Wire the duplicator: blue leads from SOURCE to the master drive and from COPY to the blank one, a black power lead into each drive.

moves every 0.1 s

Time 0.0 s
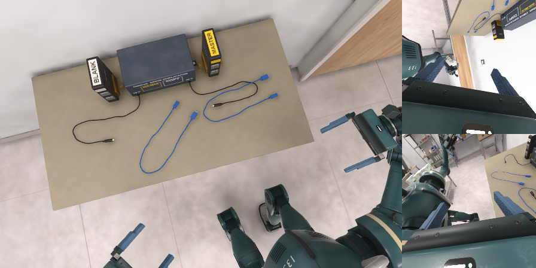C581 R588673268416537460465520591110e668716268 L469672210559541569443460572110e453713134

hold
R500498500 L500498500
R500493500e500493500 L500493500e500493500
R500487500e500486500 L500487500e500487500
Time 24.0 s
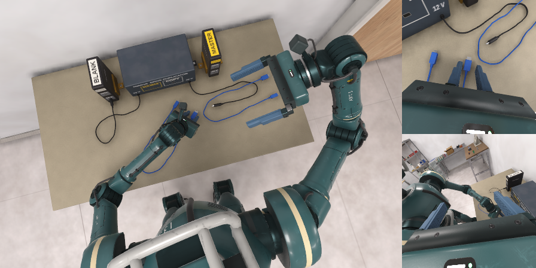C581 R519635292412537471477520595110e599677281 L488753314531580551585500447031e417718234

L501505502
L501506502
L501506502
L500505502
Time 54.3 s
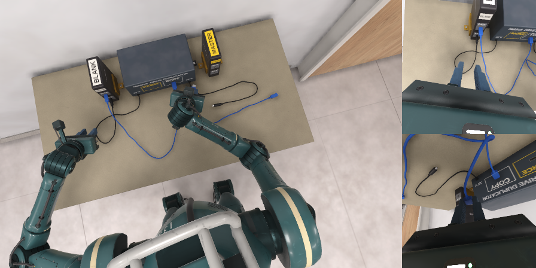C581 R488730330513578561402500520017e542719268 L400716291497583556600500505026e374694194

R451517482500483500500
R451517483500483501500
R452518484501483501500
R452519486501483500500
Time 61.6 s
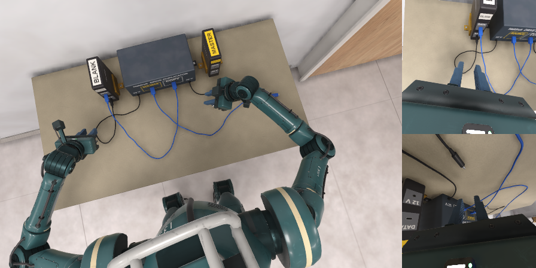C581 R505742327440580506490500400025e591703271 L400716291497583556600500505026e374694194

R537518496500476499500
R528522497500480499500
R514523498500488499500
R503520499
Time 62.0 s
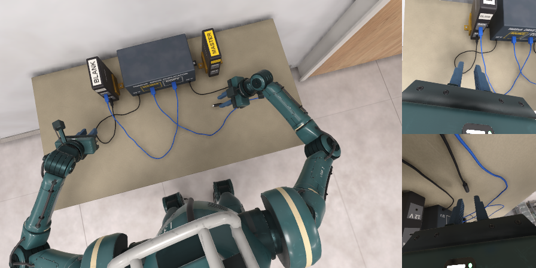C581 R517749326441580490517500402025e593702271 L400717291497583556600500505026e374694194

R499512499500499500500
hold
hold
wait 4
R499501500
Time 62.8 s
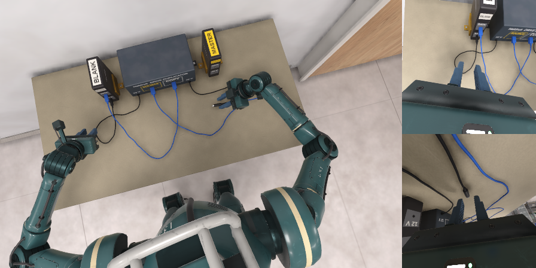C581 R517753326441580488519500402025e592703271 L400716291497583556600500505026e374694195

R498503501
R497504501
R497505501
R497505501
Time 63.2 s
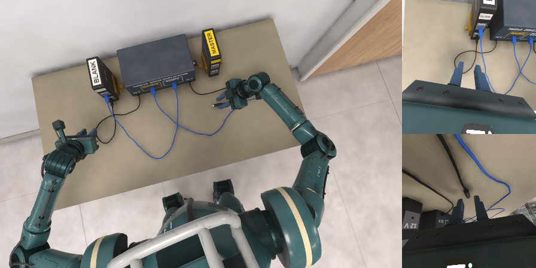C581 R516755326441580488519500402025e591704271 L400716291497583556600500505026e374694195

R497505501
R498505501
R500506500
R500506500
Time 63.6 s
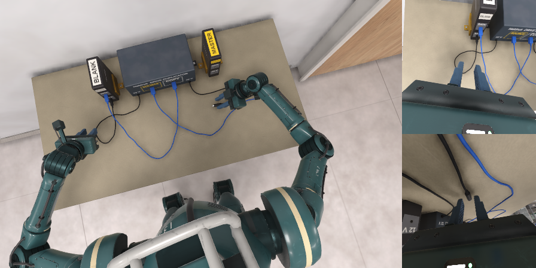C581 R515757326441580489519500402025e589705271 L400717291497583556600500505026e374694195

R500506499
R500505500
R500505500
R500504500
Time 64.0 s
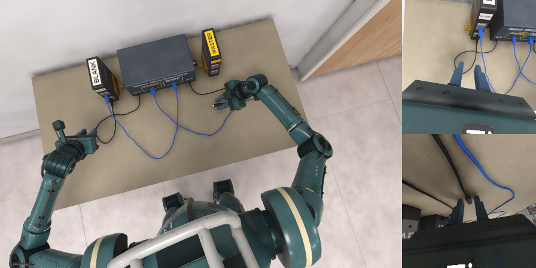C581 R515759326441580488519500402025e589705271 L400716291497583556600500505026e374694194

R500504500
R500504500
R500500500
hold
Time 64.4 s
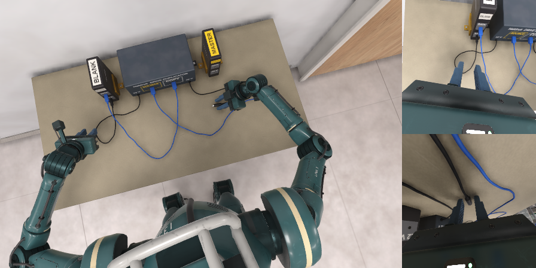C581 R515760326441580488519500402025e589706271 L400716291497583556600500505026e374694194

hold
hold
hold
hold
R500500500500500500492
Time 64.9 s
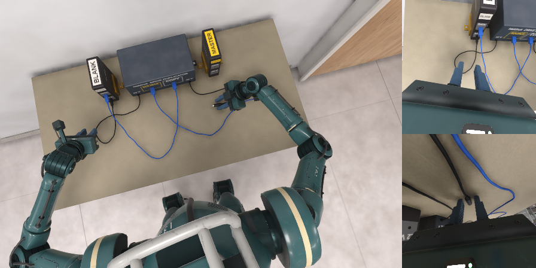C581 R515760326441580489519500402024e589706271 L400716291497583556600500505026e374694195

hold
hold
hold
R500500501500500500483
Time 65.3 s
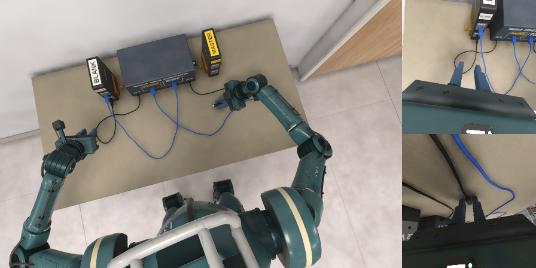C581 R515760326441580488519500402017e589706271 L400716291497583556600500505026e373694195

hold
R500500500
hold
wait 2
R500489500
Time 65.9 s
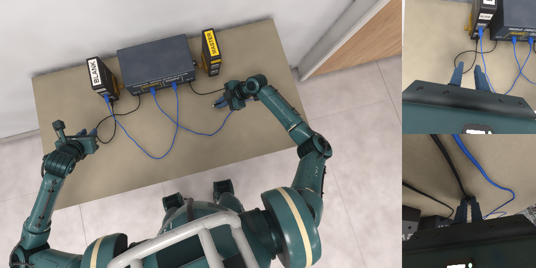C581 R515760326441580488519500402010e589706271 L400716291497583556600500505026e374694195

R500479501500502500500
R500474504500511500500
R498478506500520500500
R498485508500525500500
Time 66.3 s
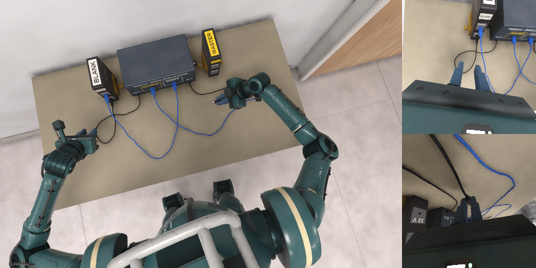C581 R515750328441580498504500400010e593703270 L400716291497583556600500505026e374694195

R498493509500527500500
R499498509500528501500
R499499509500528501500
R500500508500527500500
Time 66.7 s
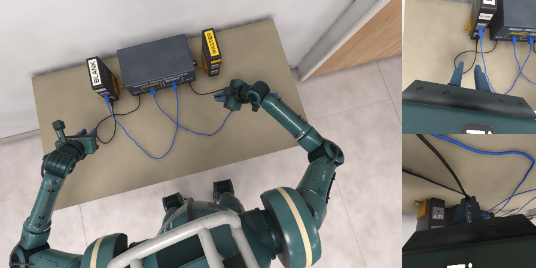C581 R515748331444580521465500406011e597704266 L400716291497583556600500505026e374694194

R500500508500527500500
R500501508500528500500
R500500508500528500500
R501500508500528500500
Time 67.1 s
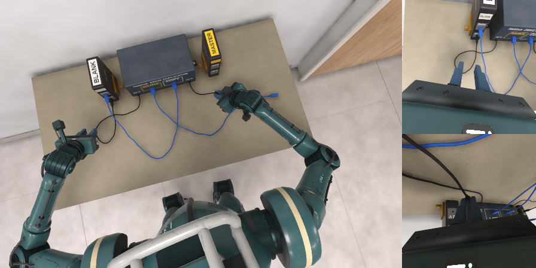C581 R515749335456580541432500427011e594708263 L400716291497583556600500505026e374694194

R501500508500528500500
R501501509500528500500
R500502512500527500500
R499504517500523500500
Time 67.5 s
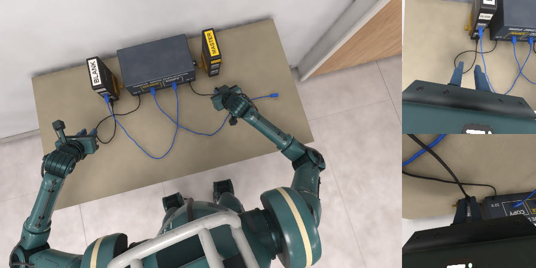C581 R515749339475580555408500460011e585716261 L400716291497583556600500505026e374694195

R497505520500518499500
R497505519500511499500
R496504514
R498502508
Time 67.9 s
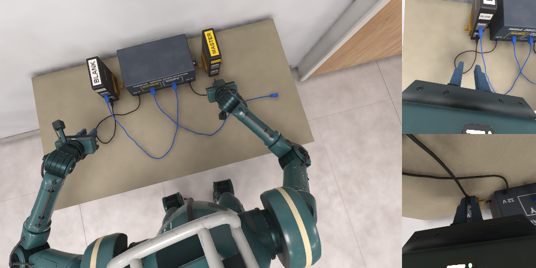C581 R514751346486580558403500477011e576718264 L400717291497583556600500505026e374694195

R499500503
hold
R500500500
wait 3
R501499501
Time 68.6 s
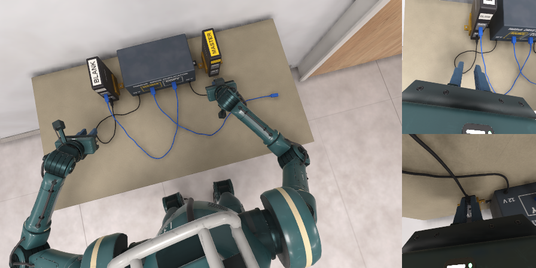C581 R514751347486580558403500476011e576718265 L400716291497583556600500505026e374694194

R501498502
R502497504
R503497505
R502497505
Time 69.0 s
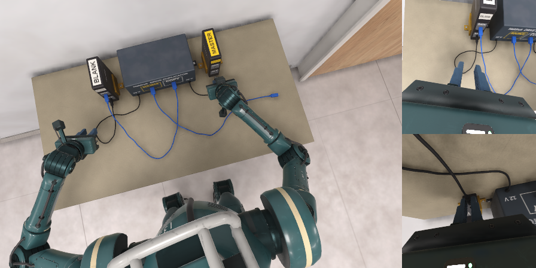C581 R514750348486580558403500476011e576717266 L400717291497583556600500505026e374694194

R500498505
R499499505
R499500505
R499500505
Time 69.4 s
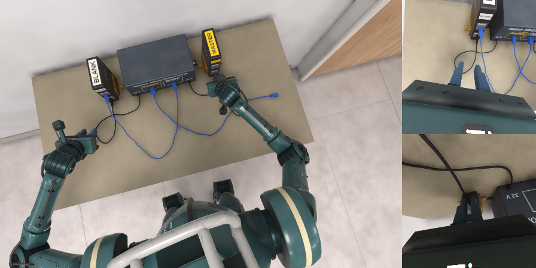C581 R514750351486580558403500476011e575717267 L400717291497583556600500505026e374694194

R498500505
R498500505
R498500505
R498500505
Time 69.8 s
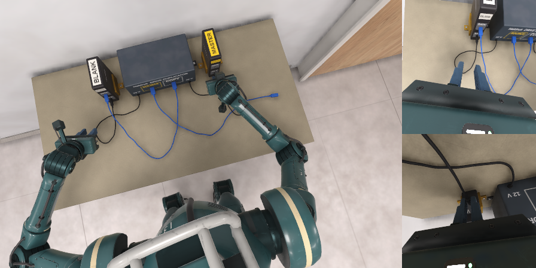C581 R514750353486580558403500476011e573716268 L400716291497583556600500505026e374694195

R498499506
R498499507
R498499508
R498499510
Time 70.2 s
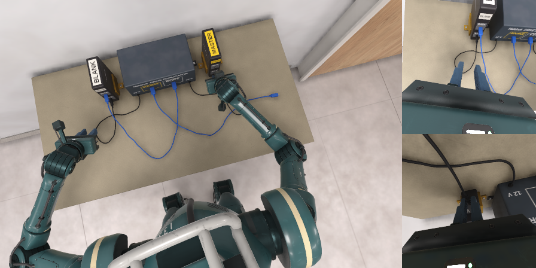C581 R514750354486581557403500476011e572716269 L400716291497583556600500505026e374694194

R497499511
R497500512
R497500511
R500500501501500501500
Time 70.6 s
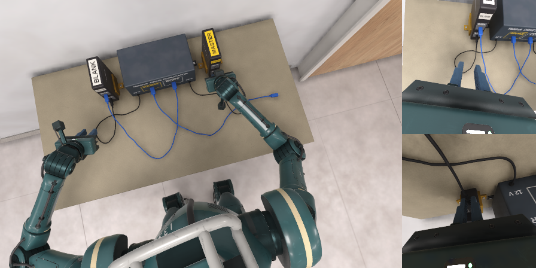C581 R513750355487581557403500476011e571715270 L400716291497583556600500504026e374694194

hold
hold
hold
hold
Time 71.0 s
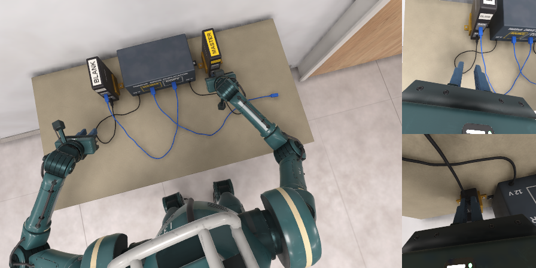C581 R513750355486581557403500476011e572716270 L400716291497583556600500505026e373694195

hold
R500499500502500500500
R500499499
hold
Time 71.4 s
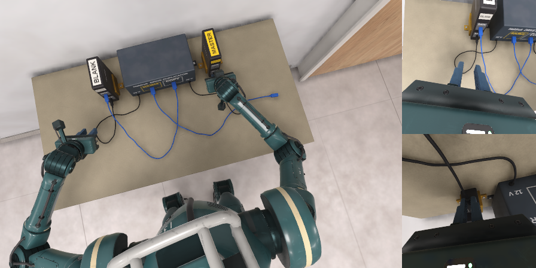C581 R513750355486580558403500477011e572716269 L400717291497583556600500505026e373694195

hold
R500499499500500500514
hold
hold
hold
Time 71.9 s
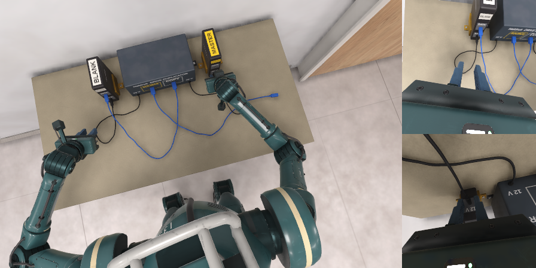C581 R513750354486580558403500477025e572716269 L400716291497583556600500505026e374694194

hold
hold
R503490492
R507480485500501500500
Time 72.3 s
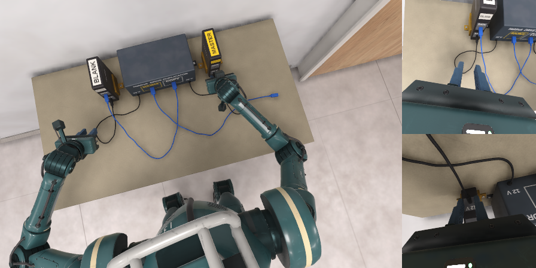C581 R514747352486580558403500477025e573716269 L400717291497583556600500505026e374694194

R517476481500508501500
R528479481499517500503
R536485485499522500500
R539492490499525500500
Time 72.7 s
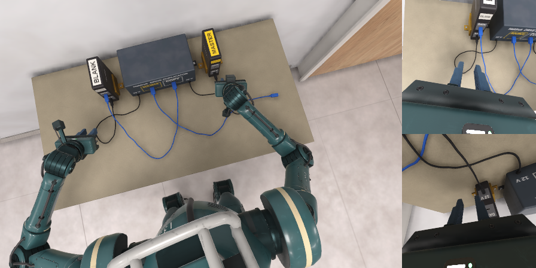C581 R526739345500580560400500500028e578717265 L400717291497583556600500505026e374694194

R539498493499526500500
R539501494500526500500
R538502494500526499500
R538503494499526499500e502501497
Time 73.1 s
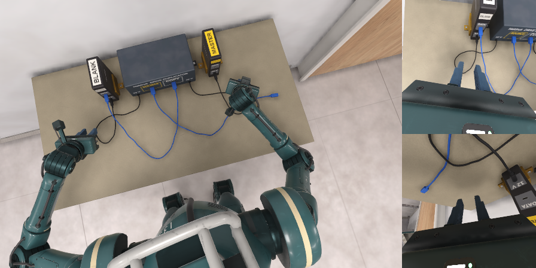C581 R542739342522581555407500537028e580718261 L400716291497583556600500505026e374694194

R537504493499526500500
R537504492499526500500
R536505492499525500500
R535506492500525500500
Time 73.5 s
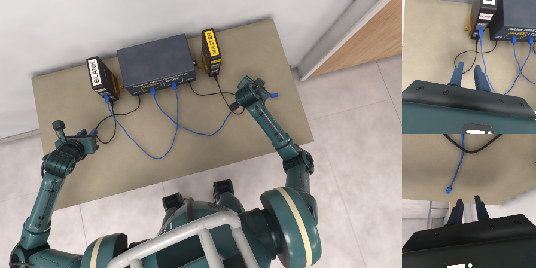C581 R558741339540581543427500569028e580719260 L400716291497583556600500505026e374694194

R535509492500525500500
R535512491499525500500
R531517493499521500500
R525522495500516499500
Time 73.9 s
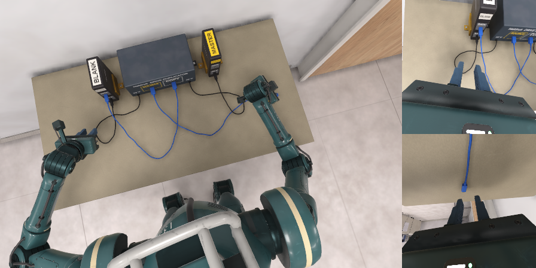C581 R572747336551582527454500589028e579721258 L400716291497583556600500505026e374694194

R515522498500510499500
R506518500
R501510500
hold
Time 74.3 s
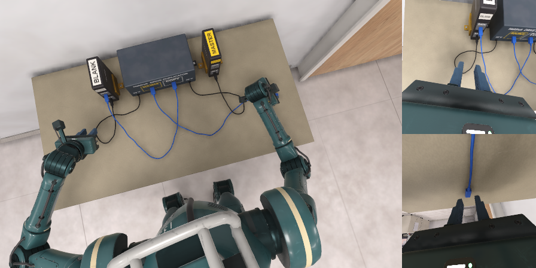C581 R574753335553581523459500591028e578722257 L400717291497583556600500505026e374694194

R500500500
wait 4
R501501501500503500500
R502502501500508500500
R502503501500512500500
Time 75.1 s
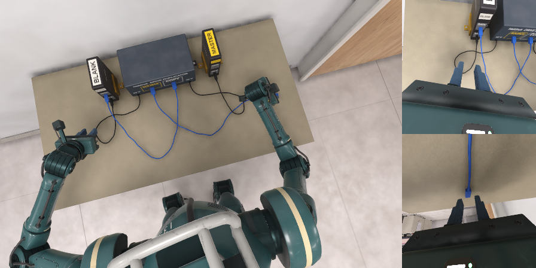C581 R575754336554581521464500593028e577722258 L400716291497583556600500505026e374694194

R503504501500513500500e491498510
R503503501500514500500
R503503501500514500500
R501504501500510500500
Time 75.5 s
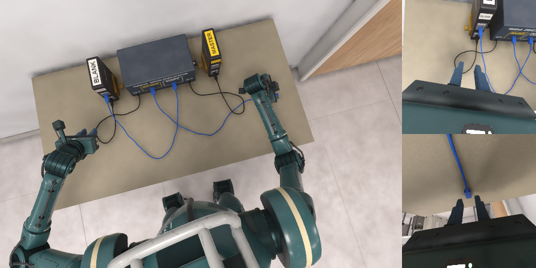C581 R576755336557581510484500599028e572721262 L400716291497583556600500505026e374694195

R500505500500505500500
R501506500
R500506500
R500506500
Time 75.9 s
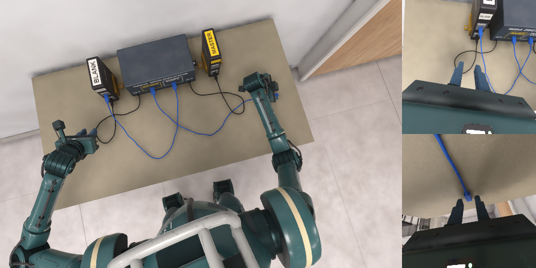C581 R576757336558582507488500599028e571721263 L400716291497583556600500505026e374694195

R500506500
R500505500
R500504500
R500504500
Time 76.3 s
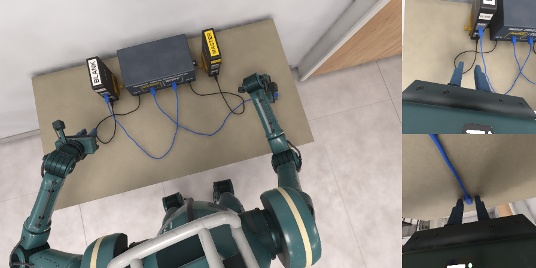C581 R576760336558581507488500599028e570721262 L400716291497583556600500505026e373694195

R500504500
R500500500
hold
hold
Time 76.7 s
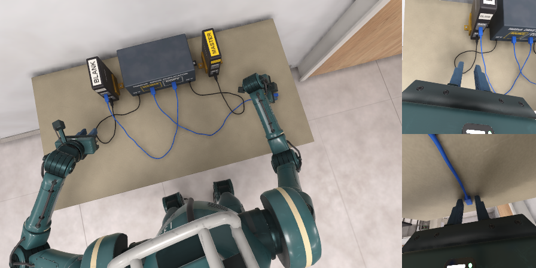C581 R576760336558581507488500599027e570721262 L400717291497583556600500505026e374694194

hold
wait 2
R500500499500500500492
R500500498
hold
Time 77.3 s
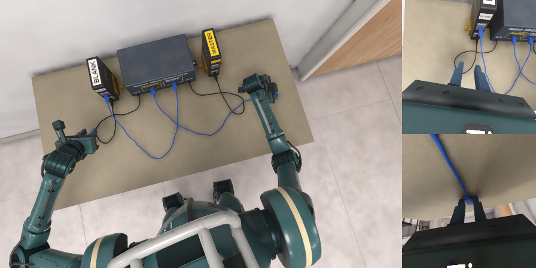C581 R576760336558581507488500599020e570721262 L400716291497583556600500505026e373694195

hold
R500500500500500500481
hold
hold
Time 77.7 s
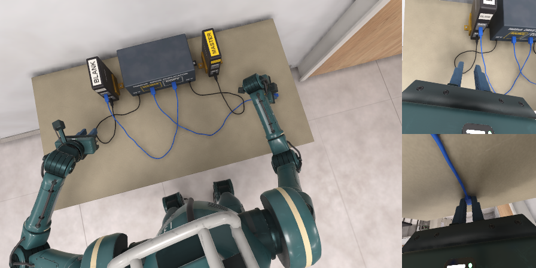C581 R576760336558581507488500599013e570721262 L400716291497583556600500505026e373694195

hold
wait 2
R499498497500495500500
R499495492500488500500
R499492487500482500500
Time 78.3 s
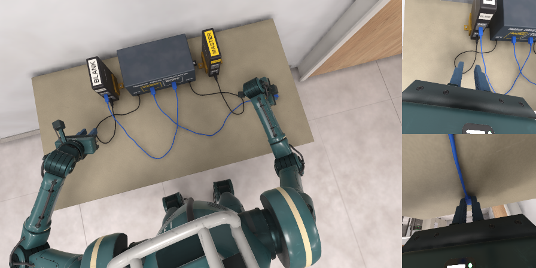C581 R576758334556581514476500597013e573722259 L400717291497583556600500505026e373694195

R498490484500478500500
R496490484500475500500
R494489484500474501500
R490487485500474500500
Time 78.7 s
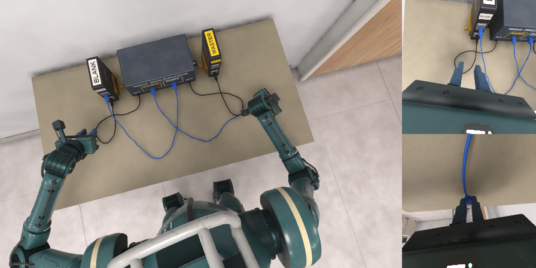C581 R574753327547581534443499582013e585723247 L400716291497583556600500504026e373694195

R486485486500475500500e528490483
R481484489499475500500
R476482492499475500500
R467480495500475500500
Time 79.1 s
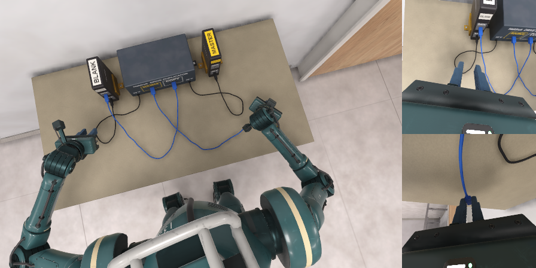C581 R564746322532581548417500555013e595719242 L400716291497583556600500505026e374694194

R460478499500475501500
R455478504500475501500
R453480508500476500500
R451484512500477500500
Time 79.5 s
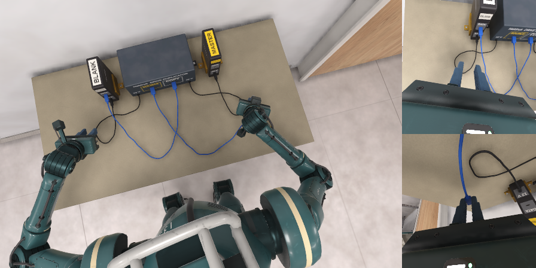C581 R545737324514582556403501523013e593718248 L400717291497583556600500505026e374694195

R450487515500476501500
R451490518500477501500
R453493520500478500500
R456497525501480500500
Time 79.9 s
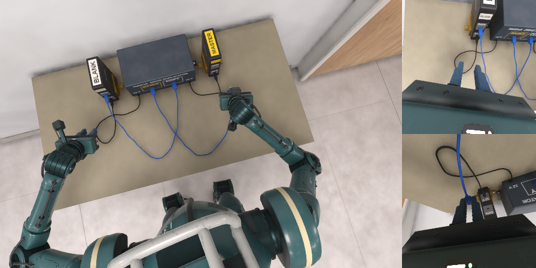C581 R525734332495582557401501490013e585717259 L400716291497583556600500505026e374694195

R460501529501483501500
R470504531500489501500e481493523
R481505530500495500500
R491505525500498500500
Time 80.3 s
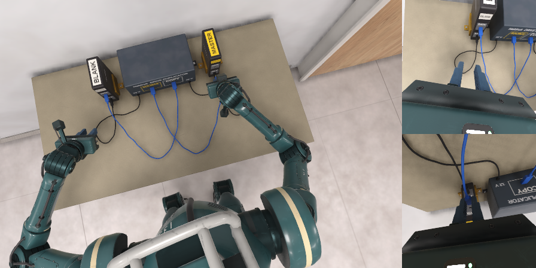C581 R514735345487582556403500476013e576715268 L400717291497583556600500505026e374694195

R495505516
R499503509
hold
hold
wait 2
